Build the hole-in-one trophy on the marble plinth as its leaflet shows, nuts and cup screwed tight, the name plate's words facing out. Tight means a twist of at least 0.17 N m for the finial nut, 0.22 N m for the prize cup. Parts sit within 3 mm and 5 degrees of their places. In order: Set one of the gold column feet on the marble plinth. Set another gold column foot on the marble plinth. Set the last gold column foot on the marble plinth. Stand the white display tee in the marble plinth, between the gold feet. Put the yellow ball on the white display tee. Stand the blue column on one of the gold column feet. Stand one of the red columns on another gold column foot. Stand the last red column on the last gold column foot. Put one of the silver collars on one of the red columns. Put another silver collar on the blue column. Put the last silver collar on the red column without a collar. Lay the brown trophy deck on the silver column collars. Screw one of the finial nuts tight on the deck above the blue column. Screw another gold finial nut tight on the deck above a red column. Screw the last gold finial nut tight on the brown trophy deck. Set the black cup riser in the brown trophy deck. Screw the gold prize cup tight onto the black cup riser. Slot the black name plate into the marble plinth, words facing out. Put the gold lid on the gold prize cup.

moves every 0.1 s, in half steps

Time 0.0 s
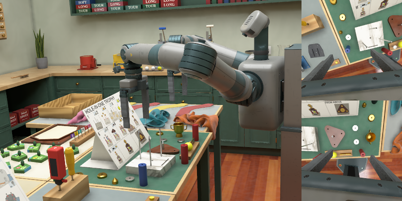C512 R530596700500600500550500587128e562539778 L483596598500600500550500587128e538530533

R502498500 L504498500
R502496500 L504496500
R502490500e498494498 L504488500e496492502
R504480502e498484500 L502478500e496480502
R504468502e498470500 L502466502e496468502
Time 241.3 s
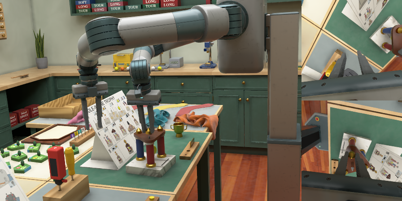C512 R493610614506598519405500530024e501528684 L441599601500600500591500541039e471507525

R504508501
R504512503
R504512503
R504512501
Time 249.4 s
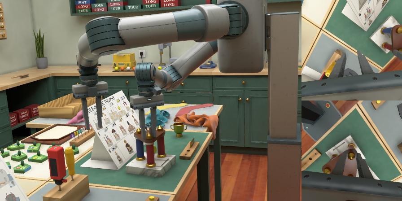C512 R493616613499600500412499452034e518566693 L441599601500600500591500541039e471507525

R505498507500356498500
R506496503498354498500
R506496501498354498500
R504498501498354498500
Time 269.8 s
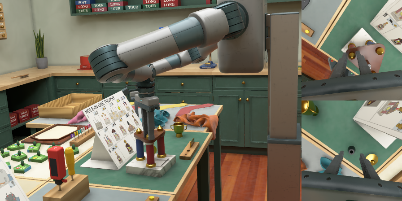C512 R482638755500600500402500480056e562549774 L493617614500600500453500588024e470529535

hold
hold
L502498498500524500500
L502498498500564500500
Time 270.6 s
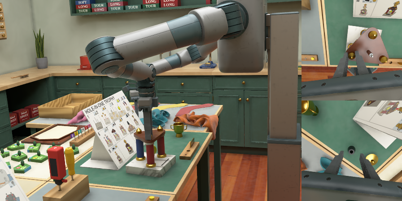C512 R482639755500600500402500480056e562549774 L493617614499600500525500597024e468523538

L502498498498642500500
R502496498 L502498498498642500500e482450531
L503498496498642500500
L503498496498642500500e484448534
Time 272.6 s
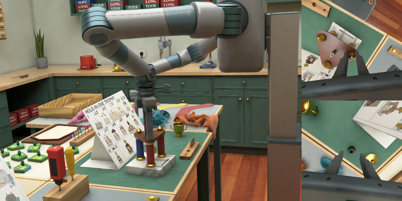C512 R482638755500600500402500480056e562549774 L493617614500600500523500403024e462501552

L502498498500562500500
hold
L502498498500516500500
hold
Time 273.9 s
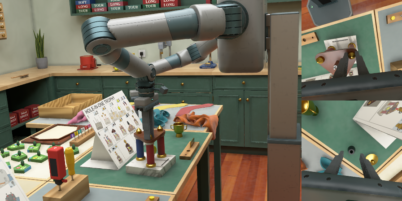C512 R482638755500600500402500480056e562549774 L494617614500600500456500410024e463508546

hold
hold
hold
L500498498500528500500e504516489
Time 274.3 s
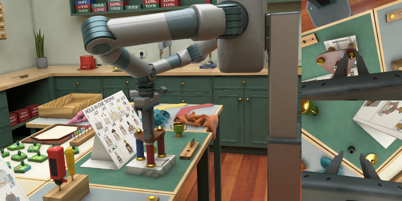C512 R482638755500600500402500480056e562549774 L494617614500600500454500411024e463508547

L500498498500556500500
L502498498500578500500e500502500
L502500498500582500500e501506496
L503500496500562500500
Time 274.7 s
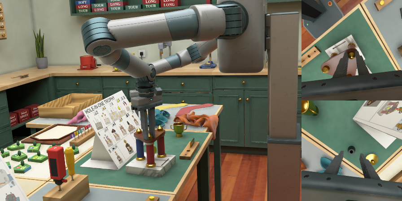C512 R482638755500600500402500480056e562549774 L494617614500600500424500435025e463509546

L502500498500536500500e503514494
hold
hold
L500498498500502500500
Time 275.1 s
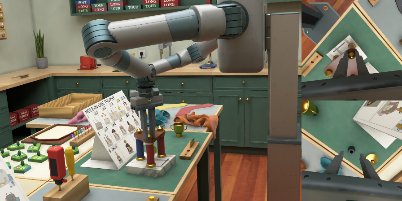C512 R482638755500600500402500480056e562549774 L494617614500600500418500443024e464511545

hold
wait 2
L500498498500528502500
L500498498500554502500
L502500498500578500500e499498506
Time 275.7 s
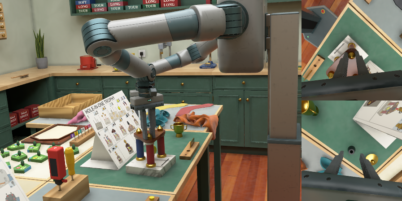C512 R482638755500600500402500480056e562549774 L494617614500600500410500456024e463510546

L502500498500582500500
L502498498500564500500
hold
L500498498
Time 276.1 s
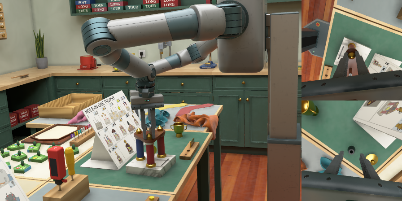C512 R482638755500600500402500480056e562549774 L494617614500600500401500487024e463509546

hold
hold
hold
L500498498500528500500
L500498498500556500500
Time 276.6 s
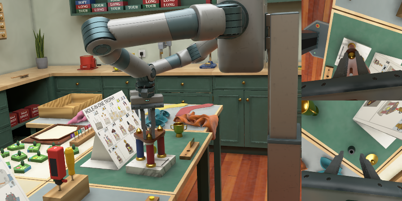C512 R482638755500600500402500480056e562549774 L494617614500600500400500494024e463509546

L500498498500578500500
L500498498500584500500
L500498498500564500500
hold
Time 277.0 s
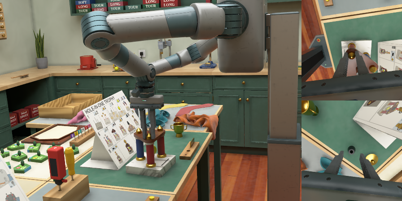C512 R482638755500600500402500480056e562549774 L494617614500600500406500533024e462504549

hold
hold
hold
hold
L502498498500500502510
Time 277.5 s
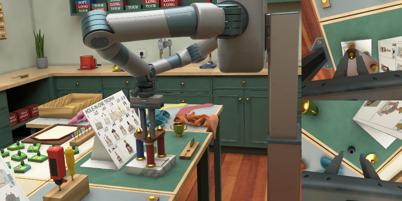C512 R482638755500600500402500480056e562549774 L494617614500600500407500536024e462503550

L502498498500492502500
L502500498500456502500
L502500498500412500500
L502500498500376500500
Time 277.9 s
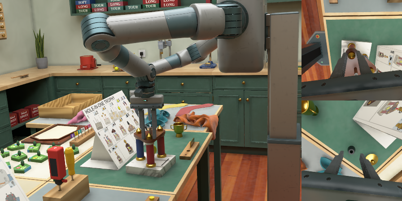C512 R482638755500600500402500480056e562549774 L494617614500600500401500511034e462505549

L502500498502358500500
L502500498502354500500
L502500498500352502500
L502500498500352500500
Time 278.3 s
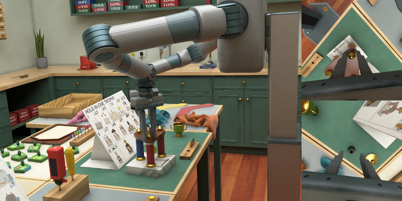C512 R482638755500600500402500480056e562549774 L494617614500600500423500436034e465514543

L500500498500360500500
L500500498500398500500
L502500498500440502500
L502498498
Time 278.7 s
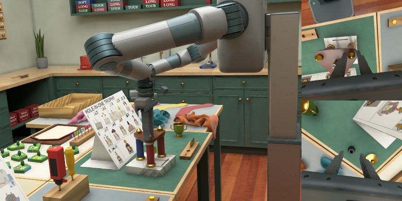C512 R482638755500600500402500480056e562549774 L493617614500600500467500406034e467520539

hold
hold
hold
L502498498500502500466
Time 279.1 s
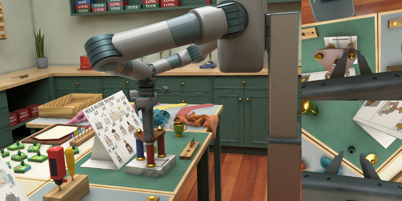C512 R482638755500600500402500480056e562549774 L494617614500600500469500405032e467521539

hold
hold
hold
L502500498500524500500
L502500498500566500500
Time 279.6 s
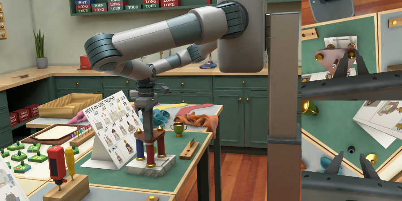C512 R482638755500600500402500480056e562549774 L494617614500600500464500407024e467520539

L500500498500606500500
L500498498500632500500
L500498498500616500500
L500498498500578500500
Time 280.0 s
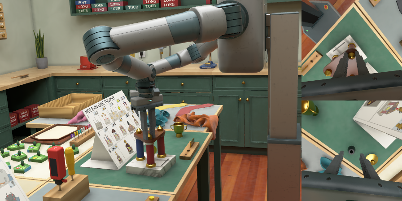C512 R482638755500600500402500480056e562549774 L494617614500600500416500446025e465515542

hold
L502498498500514500500
hold
hold
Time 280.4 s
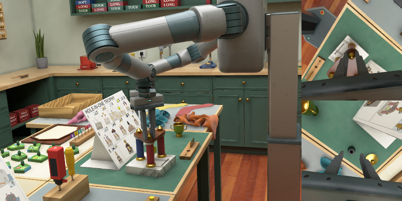C512 R482638755500600500402500480056e562549774 L494617614500600500411500455024e465514543

L500498498500524500500
L500498498500548500500
L500498498500568500500
L502498498500572500500
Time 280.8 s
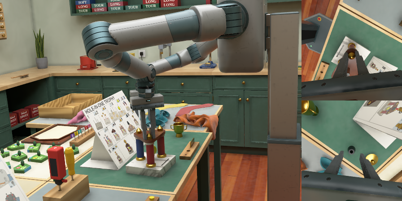C512 R482638755500600500402500480056e562549774 L494617614500600500403500478024e464512544

L500498498500554502500
hold
L500498498500514500500
hold
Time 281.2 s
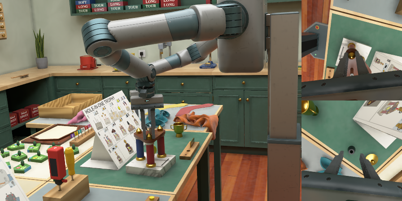C512 R482638755500600500402500480056e562549774 L494617614500600500400500495024e463510545

hold
hold
hold
R502516498
R502536498
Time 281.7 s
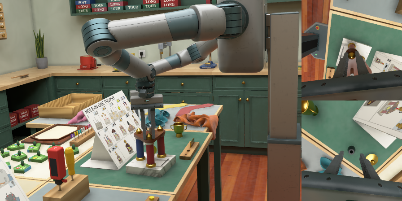C512 R482639755500600500402500480056e562549774 L494617614500600500400500496024e463510545

R504558499
R502568498
R503562496
R502546498
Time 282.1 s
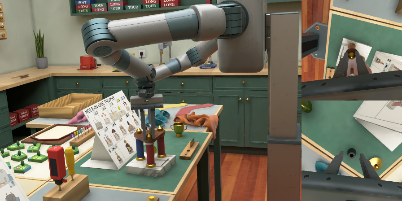C512 R482650755501600500402501480056e561553771 L494617614500600500400500496024e463510545

R502526498
hold
R500502498
hold
hold
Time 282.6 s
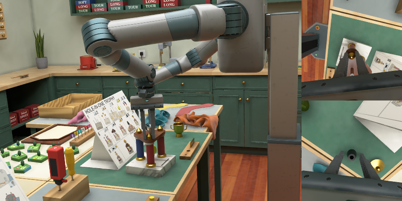C512 R482652755500600500402500480056e561555770 L494617614500600500400500496024e463510545

R500498498500500500460 L500498498500500502515
R502498498500500500460
R502496498500500500460
R502498498500500500490
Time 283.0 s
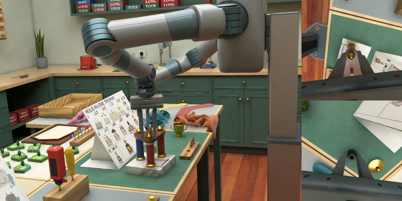C512 R482652755500600500402501480032e561555770 L493617614500600500400500496039e463509546

R502484500500500500490 L504488499
R500464498500500500490 L502468498500498500500
R501426496 L493432495500494500500
R502384488e501476516 L478392488500486500500e510412467
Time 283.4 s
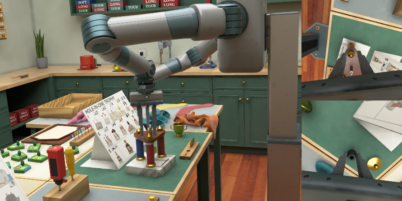C512 R482646755500600500402500480032e561553771 L493611614499600500400499495039e463507545

R505354471e504440535 L457368478500474500500e521394443
R508340447e494434531 L431364465500458500500e535394423
R511350417 L411378455500446500500
R515370385 L396392448500436500500
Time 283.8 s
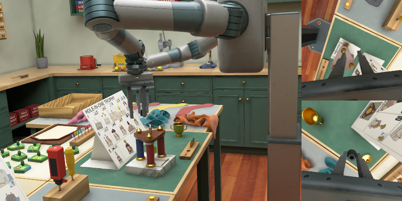C512 R483622747499600500402500480032e562544777 L482591609499600500404499473039e468491534

R516398359 L388406445500434500500
R518424341 L385412442500432500500
R520444329 L390428445500434500500
R520454325 L398454448498438500500
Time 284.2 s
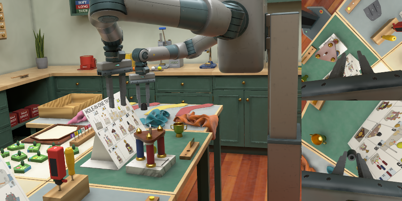C512 R485610722500600501402500480032e555543774 L464578600500600500420500440039e476484521

R521458323 L422486461498452500500e512494482
R520460325e408516424 L449514476498470502500
R520460325 L476526487500486502500
R520460325
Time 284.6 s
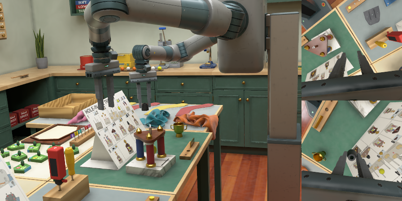C512 R488604694500600501402500480032e542546762 L455580596500600500432500427039e477484518

R520460325e397494397 L500510498
R520458325e396482391
R520458325e398478381
R520460325e401472374
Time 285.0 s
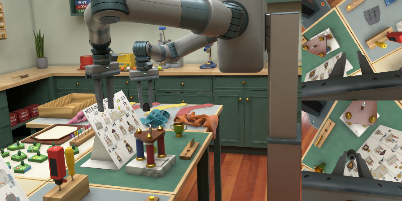C512 R490598666500600501402501480032e525544746 L455580595500600500432500427039e477484518

R520460325e405462366
R520460327e414464360
R520476337e433482359
R521508353e455508368
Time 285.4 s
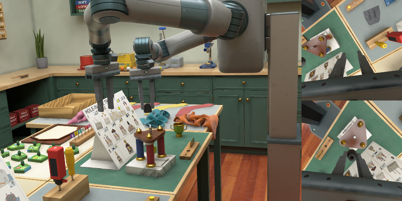C512 R493593639501600501402501480032e511539723 L455581595500600500432500427039e477484518

R517536389
R510550433
R505542471
R503528493
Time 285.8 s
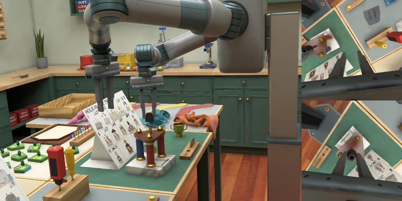C512 R494600628501600501402501480032e508543711 L455580595500600500432500427039e477484519

hold
R504502501500500502500
hold
hold
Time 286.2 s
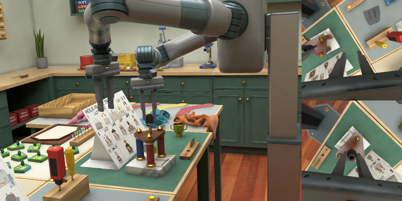C512 R495601628500600500402500480032e509544711 L455580595500600500432500427039e477484518

hold
R502498502
R501498504 L503498505
R503498507 L505496505
R503498505
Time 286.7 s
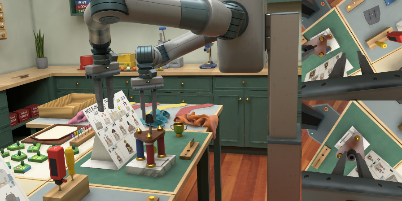C512 R494601628500600500402500480032e509544711 L455580596500600500432500427039e477484519

hold
hold
hold
R502502500
R504506501 L502498502
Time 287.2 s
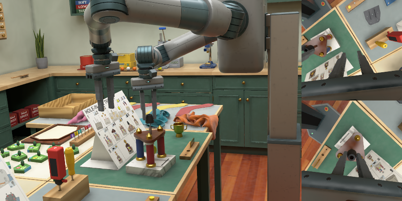C512 R494601628500600500402500480032e509544711 L455580596500600500432500427039e477484519

R504508501
R504510501
R504510501
R502510500
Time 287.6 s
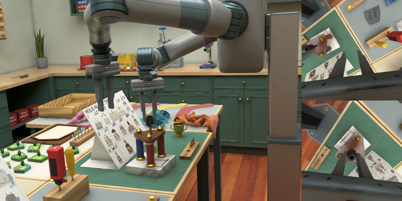C512 R495603628500600500402500480032e509545711 L455580596500600500432500427039e477484519

R502508500
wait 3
R504498503
hold
R504500503
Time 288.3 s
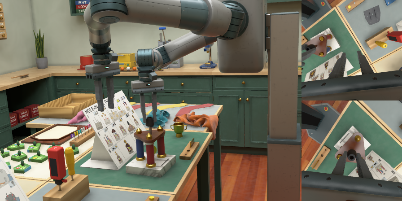C512 R495604628500600500402500480032e510546711 L455580596500600500432500427039e477484519

R502512500
R502526500
R502542500
R504548503
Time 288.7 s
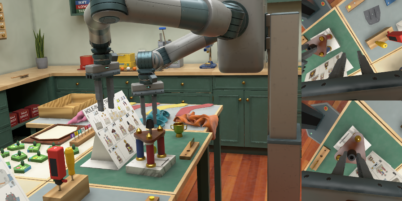C512 R495607628500600500402500480032e510548711 L455580596500600500432500427039e477484519

R504544503
R504534503
R502518500
hold
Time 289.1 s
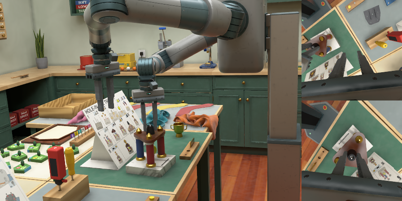C512 R495614628500600500402500480032e512551711 L455580596500600500432500427039e477484519

R502502500
hold
hold
R504500501500500500540
R504500501500500500540
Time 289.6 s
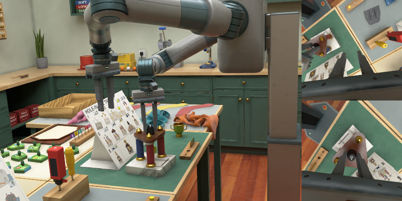C512 R495614628500600500402500480036e512551711 L455580596500600500432500427039e477484519

R502500500500500500540
R502498502500500500513
hold
hold
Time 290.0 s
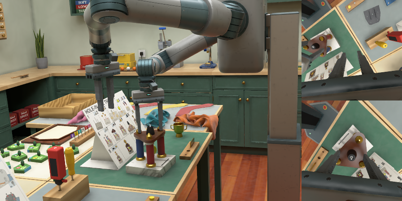C512 R495614628500600500402501480080e512551711 L455580596500600500432500427039e477484519

R504486503 L504488499
R504466503500498502500 L507468497
R507440516500482502500 L515444476500498500500
R517414540500452500500 L531422445500494500500
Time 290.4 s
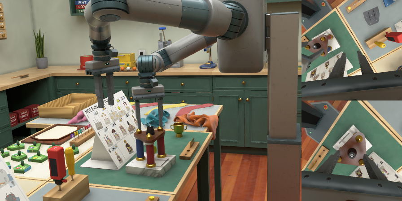C512 R495609629500600500403500476080e511549711 L456575594500600500432500427039e478483517

R526418570500418500500 L546416415500492500500
R534446592500390500500 L556422398500490500500
R539482605500374498500 L551450410
R542506614500366498500 L536486438
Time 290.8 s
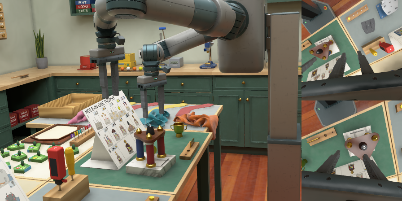C512 R500601643499600500432500427080e511540724 L463564579499600501435500424039e490482502

R541516618500362498500e540456615 L520510469
R539520619500360498500e546456614 L506516489e503502496
R539520617500360498500e551454609 Le497496504
R542520616500360498500e558456606
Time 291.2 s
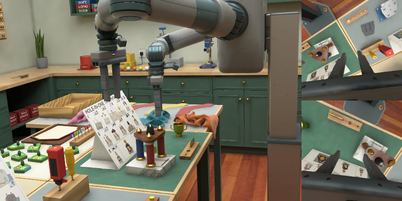C512 R505604661500600500501500400080e518533743 L464567577500600500436500423039e493484498

R544520614500362500500e563456601
R544518614500362500500e569456600
R542518614500362500500e572454595
R540518611500364498500e575454591
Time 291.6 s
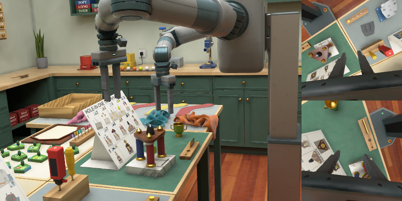C512 R512607679499600500570500428080e529526759 L465567577500600500436500423039e493484498

R540520611500364498500e578452586
R539520609500366498500
R541518609500368500500
R539518607500370500500
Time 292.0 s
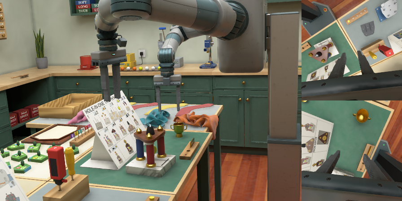C512 R517611696500600500600500493080e541519772 L464567577500600500436500423039e493484498

R539518607500372500500e586456563
R537518605500372500500e585456557
R537518605500372500500e583456548
R538518603500372500500e585458546
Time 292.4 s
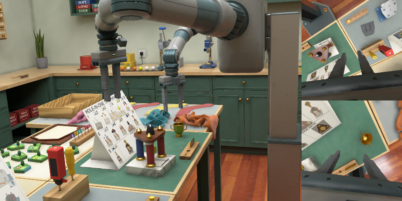C512 R523614713500600499581501559080e556512782 L464567577500600500436500423039e493484498

R538522603502374500500e580462539 L504498501
R535542594502384500500e579498533
R530570581502400500500e575544524
R522582559500428498500e554562514
